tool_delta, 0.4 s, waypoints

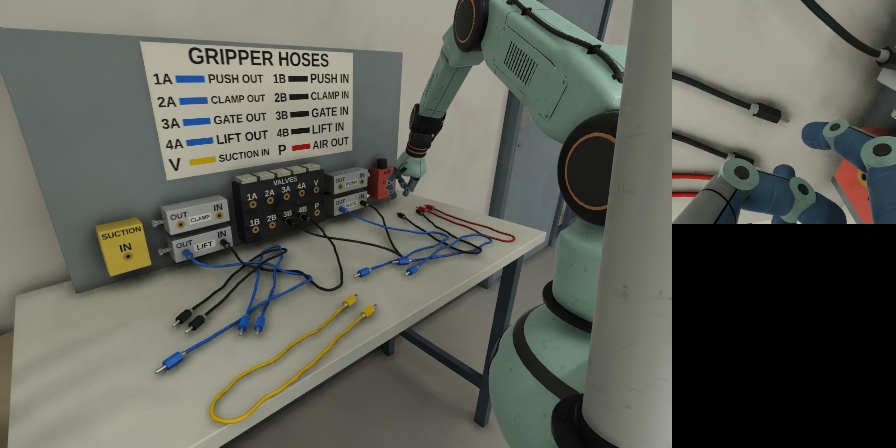R 205 331 1056, -14 94 31, -38 -34 86, 34, tips 0 28 102, 20 12 147, -20 11 147. Base. Camera 413, 0 37 93, 100 1 0

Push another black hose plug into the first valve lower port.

R490480544499500501499t500500500i500499500m500500500
